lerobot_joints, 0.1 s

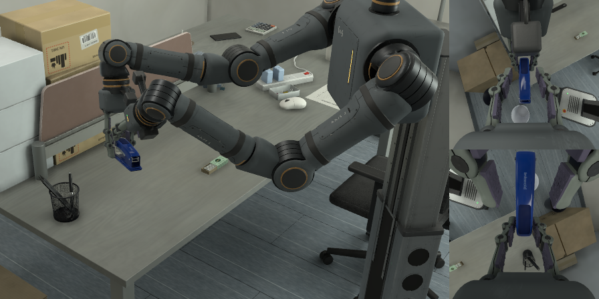R joints 61 -12 44 14 -103 -95, 653 -24 392, -3 33 -94, 94 32 8, 33. L joints 40 -6 86 37 -99 -55, 631 26 463, 28 -67 -68, -94 -32 -8, 48. Torso joints 893. Camera 640 1387 1196, -15 -86 -49, -99 14 4
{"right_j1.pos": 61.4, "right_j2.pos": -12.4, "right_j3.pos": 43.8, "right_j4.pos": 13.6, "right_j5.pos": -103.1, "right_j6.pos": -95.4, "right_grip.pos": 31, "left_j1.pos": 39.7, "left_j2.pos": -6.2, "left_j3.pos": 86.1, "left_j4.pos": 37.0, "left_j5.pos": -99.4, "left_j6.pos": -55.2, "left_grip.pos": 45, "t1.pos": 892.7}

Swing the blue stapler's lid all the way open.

{"right_j1.pos": 61.4, "right_j2.pos": -12.3, "right_j3.pos": 43.8, "right_j4.pos": 13.7, "right_j5.pos": -103.1, "right_j6.pos": -95.4, "right_grip.pos": 0, "left_j1.pos": 38.7, "left_j2.pos": -7.1, "left_j3.pos": 84.7, "left_j4.pos": 35.8, "left_j5.pos": -97.1, "left_j6.pos": -57.0, "left_grip.pos": 39, "t1.pos": 892.7}
